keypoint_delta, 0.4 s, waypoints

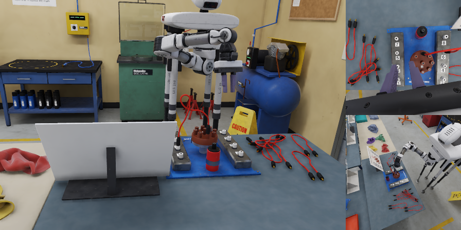R 250 285 1152, 8 97 -24, -94 0 -33, 26. Base. Camera 605, 1 33 94, 100 -4 0

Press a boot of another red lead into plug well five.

R573537448486507561500507521 B500500500
